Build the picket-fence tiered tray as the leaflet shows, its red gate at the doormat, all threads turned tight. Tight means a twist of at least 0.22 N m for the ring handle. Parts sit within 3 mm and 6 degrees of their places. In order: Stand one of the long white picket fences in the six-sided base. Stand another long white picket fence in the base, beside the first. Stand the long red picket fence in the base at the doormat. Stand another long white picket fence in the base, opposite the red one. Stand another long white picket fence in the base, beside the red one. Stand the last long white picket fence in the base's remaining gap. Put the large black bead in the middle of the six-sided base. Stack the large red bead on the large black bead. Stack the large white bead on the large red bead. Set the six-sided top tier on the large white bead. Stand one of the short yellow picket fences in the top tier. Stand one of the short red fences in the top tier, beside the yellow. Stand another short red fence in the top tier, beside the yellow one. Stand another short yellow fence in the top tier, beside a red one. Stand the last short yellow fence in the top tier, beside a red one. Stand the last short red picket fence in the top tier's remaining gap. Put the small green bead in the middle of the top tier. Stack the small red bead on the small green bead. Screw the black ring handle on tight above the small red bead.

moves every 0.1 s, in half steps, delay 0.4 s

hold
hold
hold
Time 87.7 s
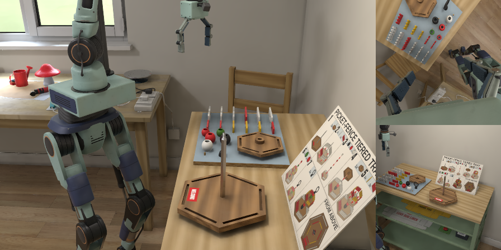C524 R504587618500600499431499428138e421494604

Re503500490
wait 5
B500500501
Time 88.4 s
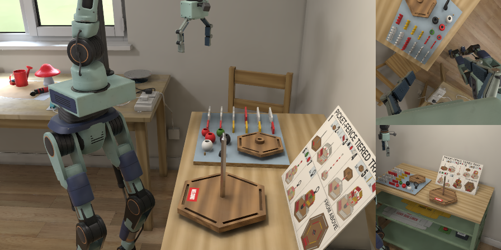C524 R504587618500600499430499428138e421494603

B502499507
B505498519
B509497532
B513496544
B516495553
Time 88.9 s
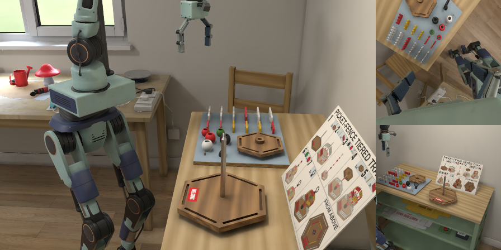C524 R504587619500600499431499428138e421494603

B518495562
B520495569
B521494573
B522494576
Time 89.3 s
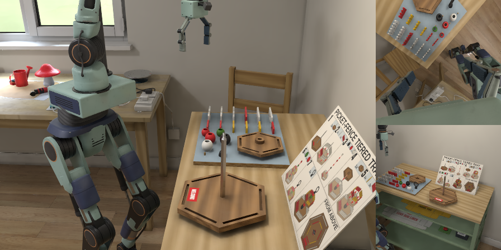C524 R504587623500600499436499423138e423494601

B522494577
B521494575
B520494570
B518495564
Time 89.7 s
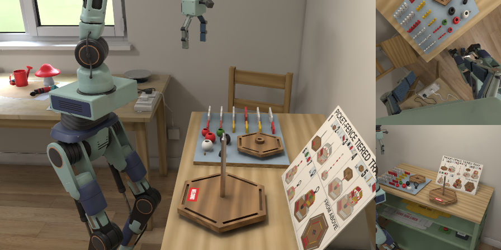C524 R504587639500600499454499411138e429494600

B516496556
B513496547
B510497536
B507498524
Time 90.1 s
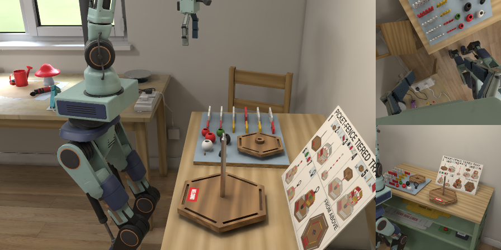C524 R500587654500600499475499403138e435494599

B503499510
hold
hold
R504504496500508500460 B500500501
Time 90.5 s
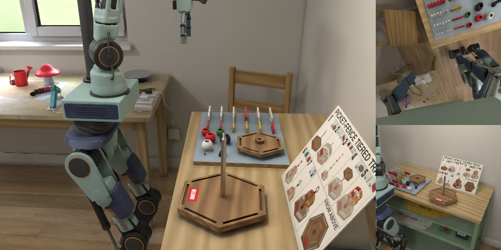C524 R496587662500600499489499401138e440494599

R508510493500516500460
R515518487500526500460
R519522483500534500460
R521524483500538500460
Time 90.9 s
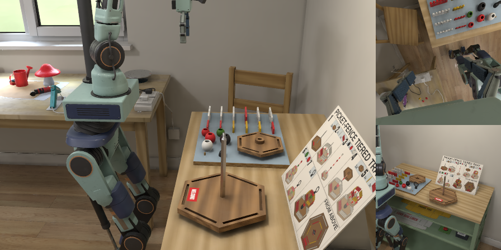C524 R494587664500600499492499400138e440494599

R521524483500538500460
R519524481500538500460
R519524481500538500460
R521524483500538500464
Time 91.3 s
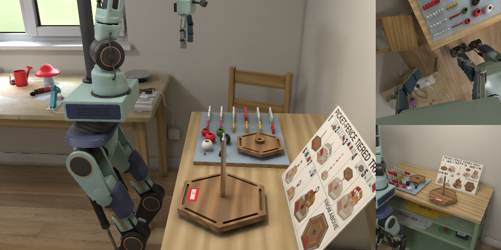C524 R497590662500600499474499404104e441494600

R521524483500538500500
R521524483500538500500
R519524481500540500500
R521524481500540498500
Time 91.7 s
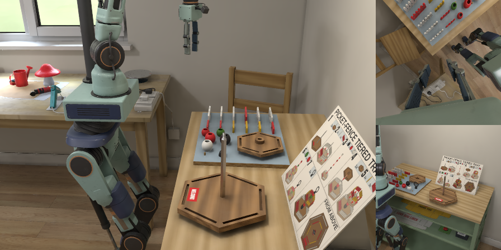C524 R502595658500600499447499415045e444495600

R521522481500538498500
R519524483500536500500
R519524483500538500500
R521524481500538500500
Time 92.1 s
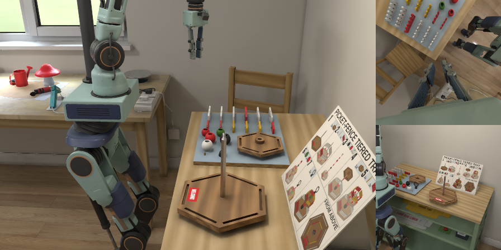C524 R506601654499600499425499434024e447495601

R521524481500538500500
R521530481500538500500
R521538483500538498500
R519558483500536498500
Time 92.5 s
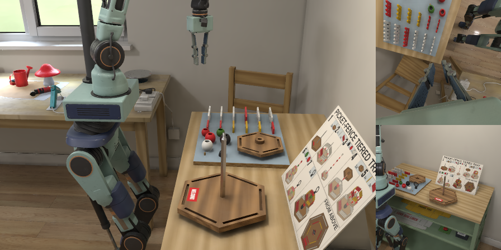C524 R511606650500600499409499459024e450496601

R517580485500534500500
R515598487500526500500
R510604493500518498500
R504598494500510498500
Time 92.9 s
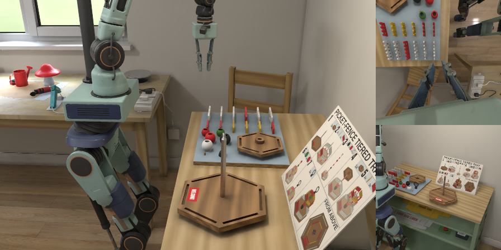C524 R515613646500600500401500487024e454498603

R502586498
R500566498
R500550500500500500500
R500534500
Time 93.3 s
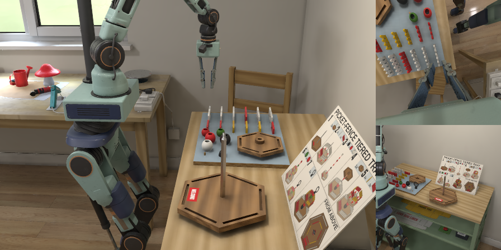C524 R518633643500600500400500507024e465503608

R500522500
R500512500
R500504500
hold
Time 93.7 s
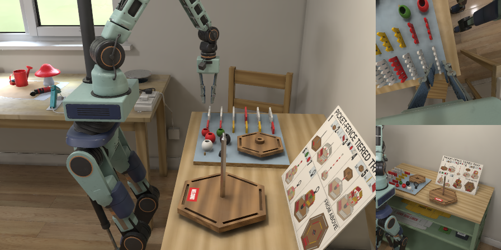C524 R518648643500600500400500509024e473510613

hold
R504514500
R508532503502502498500
R508544503
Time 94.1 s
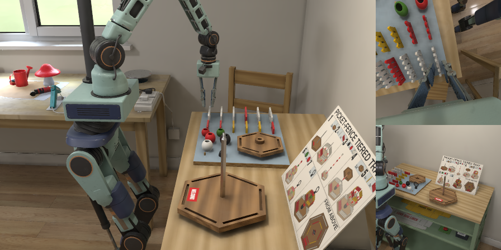C524 R518652643500600500400500509024e475511614

R504546500
R502536500
R500524500
R500512500
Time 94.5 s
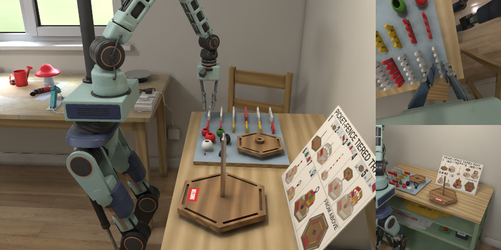C524 R519655643500600500400500509024e477513615

hold
hold
R500500500500500500476
hold
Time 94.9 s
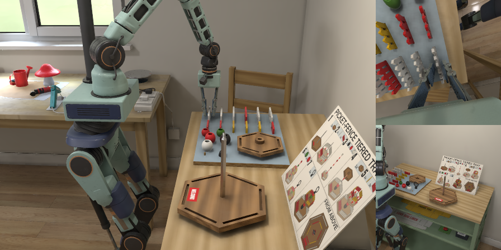C524 R520663643500600501400500510024e481518617

hold
hold
hold
hold
hold
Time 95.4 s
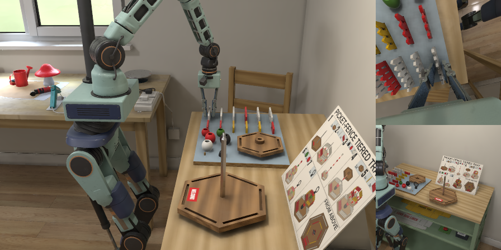C524 R520663643500600501400500510017e482518618

hold
R500478500
R498452496e477472477
R495428480500498500500
R493418457500494500500
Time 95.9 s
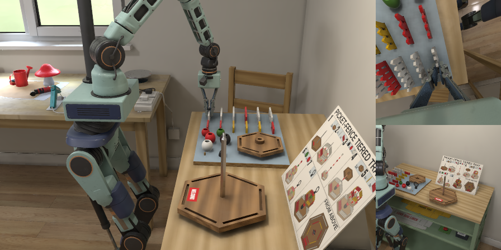C524 R520663643500600501400500510006e482518618

R490426433500488500500
R486446411498484502500
R487470397498484502500
R485484391498484502500
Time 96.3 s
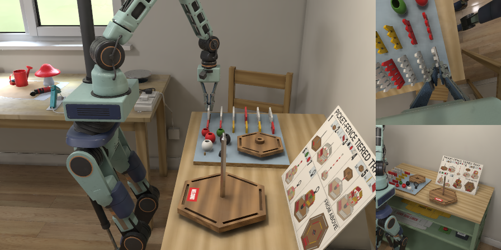C524 R520654642501600501400501509006e477512613

R483494391498482500500
R483498389498482500500
R485500389498482500500
R485500391498482500500
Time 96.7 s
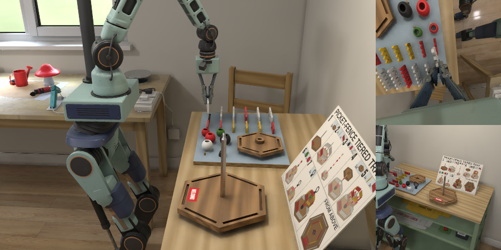C524 R517642627501600501400501500006e467503600

R485500389496482500500
R483498389496482500500
R485498391498482500500
R483500391498482500500
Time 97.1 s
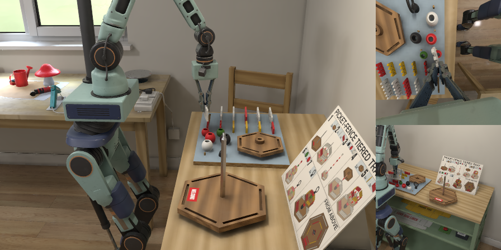C524 R513641603501600501401501487006e462500590

R483500389498482500500e489502453
R483498389498482500500e489504451
R485498389498482500500e491504453
R485500389496482500500
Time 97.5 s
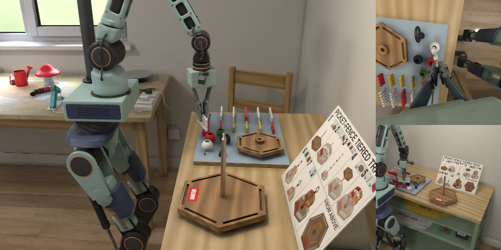C524 R509641576501600500404501472006e458499581

R483500389496482500500
R483498391498482500500
R485498389498482500500
R487500389498482500500
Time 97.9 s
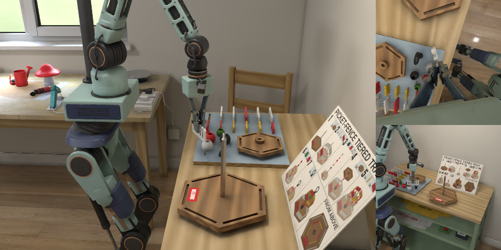C524 R506640552501600500409501459006e456499570

R489498389496480500500
R491498389496482498500
R499498392498482498500
R503500388498482500500
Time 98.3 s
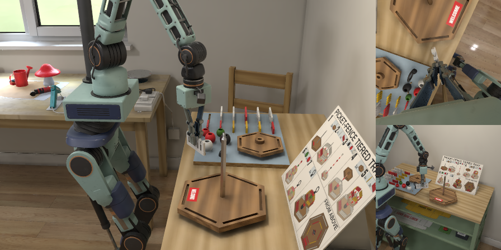C524 R502640528502600500415501447006e455502559

R511500388498482500500
R517500391498482500500e502544436
R523504395498484500500
R527512395496484498500
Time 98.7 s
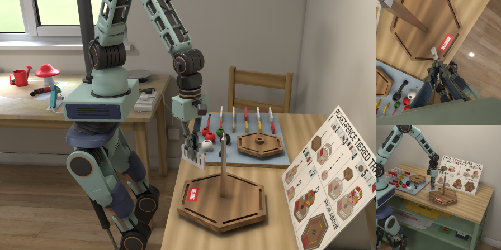C524 R500640504502600499423501436006e454507547

R526530411496486498500
R520544433498490498500
R515548459498494498500
R507544482
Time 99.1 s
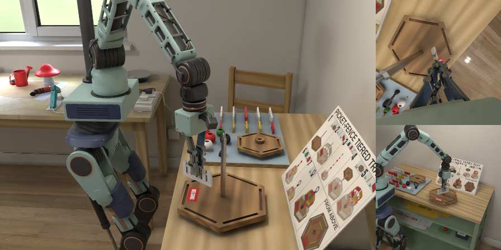C524 R503640480502600499432501426006e456518533

R502534496
R502522500498500500500
R500512502
hold
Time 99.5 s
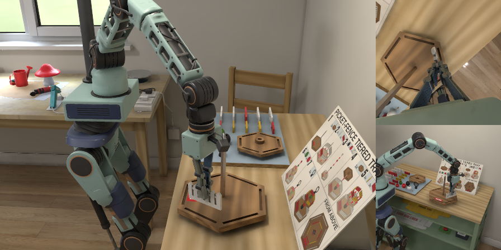C524 R507649464503600499439501421006e459531522

R500502500
hold
hold
hold
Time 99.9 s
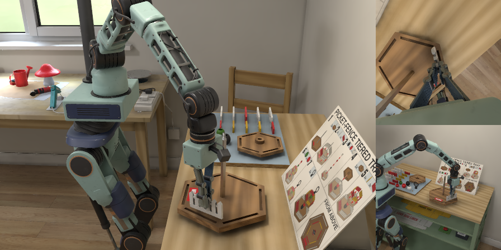C524 R508654464503600498439501421006e460533521

hold
R498500500
R492502501
R490504501502500502500
R488504501
R490504501
R490504503500500502500
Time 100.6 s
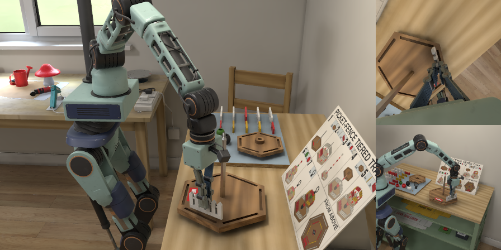C524 R508654464503600498439500421006e460534521

R492504501
R496506502
R498508500
R500508500
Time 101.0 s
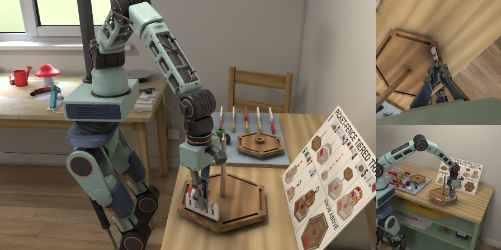C524 R505655464502600499439500421006e460533521

R500506502
R498504504
R498506502502500502500
R500508498504500504500
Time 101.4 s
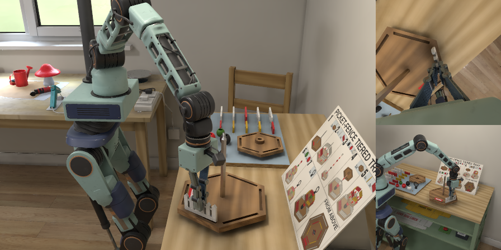C524 R504657464501600499439500421006e460534520

R502510498504500504500
R502510498502500502518
hold
hold
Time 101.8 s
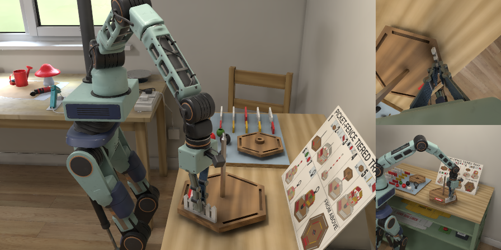C524 R504658465501600499439500421006e460534520

R500502500
hold
hold
R502478500
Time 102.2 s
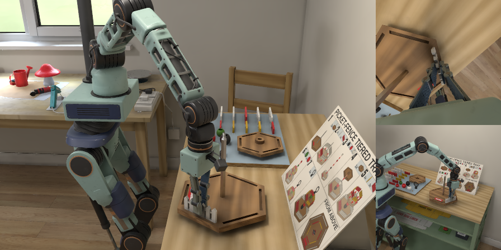C524 R504659464499600501439500421017e462537519

R502452500
R501424508
R499410520500502502500
R499412546500508502500
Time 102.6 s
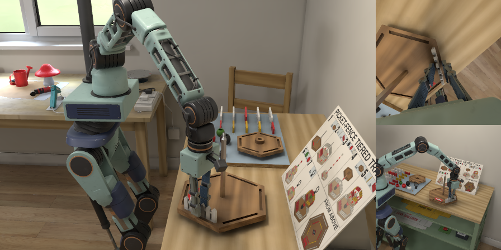C524 R504659465499600501439500421024e462537519

R499434576502512500500
R498460596502514500500
R495482608500516500500e486444561
R499500612500518500500e490454557
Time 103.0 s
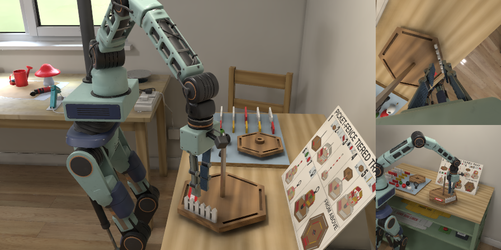C524 R504642468498600501438499422024e459528524

R501506610502518500500
R507508611502518502500
R511508609502518502500
R517508609502518500500
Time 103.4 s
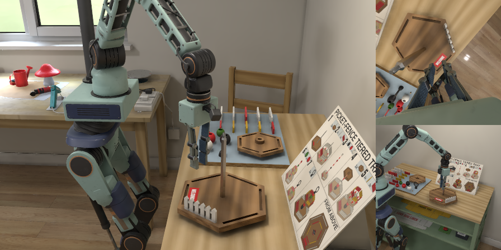C524 R504635489499600500429500429024e456514538

R521508608502516500500
R525508610502516500500
R529508606502518500500
R531508606502518500500
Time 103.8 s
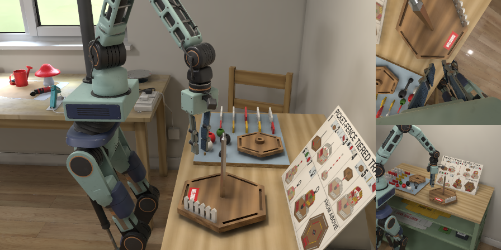C524 R506637513499600500420499440024e457507551

R533508606502518500500
R535508604500518500500
R535508606500518500500
R535508606502518500500e522504533
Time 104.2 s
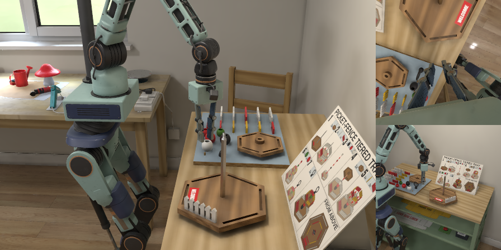C524 R512638536499600501413500451024e459503561

R535508604502516500500e522506531
R535508604502516498500
R535508606500518498500
R535508606500518500500
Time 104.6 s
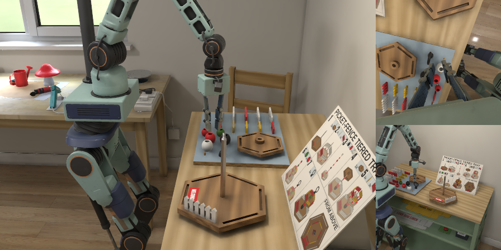C524 R518640556499600500408499461024e464503571

R535508606502518500500
R535508604502518500500
R535508606500518500500
R533508604500518498500
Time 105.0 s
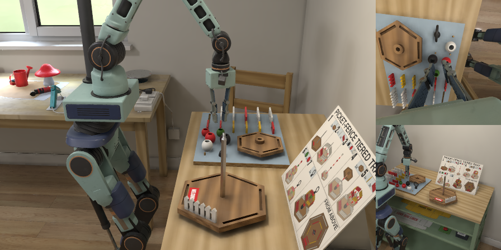C524 R527642582499600500403499475024e470504580

R535508606502518498500
R534510602502516500500
R536512602500516500500e529532550
R532512596500516498500
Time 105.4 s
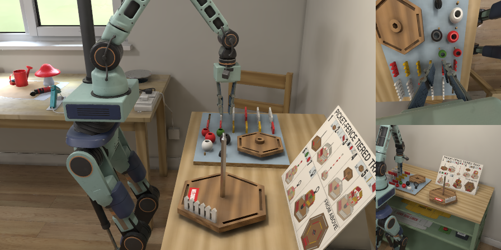C524 R535644605499600500401499488024e477508591

R527514584502514498500
R520516565502510500500
R515518545500508500500
R508518525
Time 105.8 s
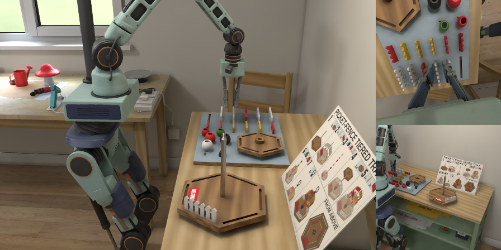C524 R543646627499600500400499501024e483515603

R503516510
R502512500
hold
R500502500
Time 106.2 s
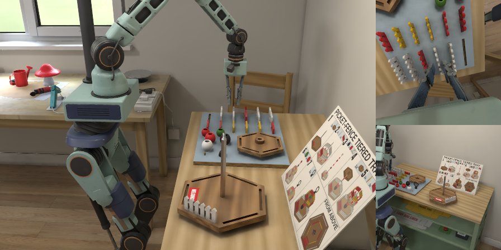C524 R547650640499600500400499509024e487521612

hold
hold
hold
R500514498500502498500
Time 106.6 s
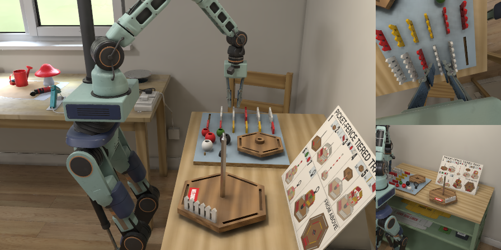C524 R547652641500600500400500509024e488523613

R500530498
R498542498
R498546498
R500536498
R500524500
R500510500
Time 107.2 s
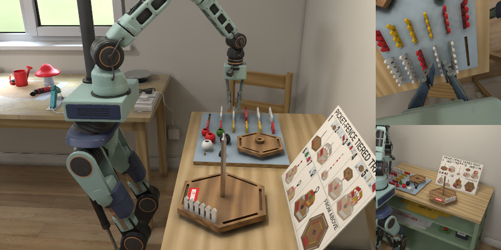C524 R547655641500600500400500509024e489524614

R500506500
R500502500
hold
R500498500500502500476
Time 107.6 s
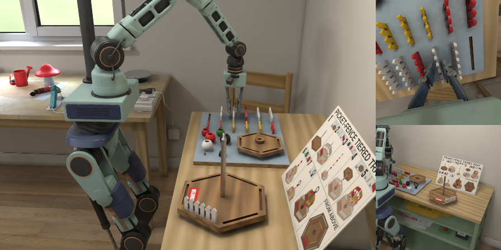C524 R547662640500600500400500509024e492528615

hold
hold
hold
hold
